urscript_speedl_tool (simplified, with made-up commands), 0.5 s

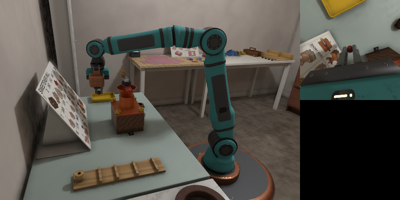R -253 395 1016, -1 100 1, 99 1 17, 17. Base. Camera 506, 2 39 92, 100 -4 0

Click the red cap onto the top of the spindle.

speedl(in_tool([-0.122, 0.097, -0.214, 0.00, 0.00, 0.00]), a=5)
rq_move(236)
set_base([0.000, 0.000, 0.000])
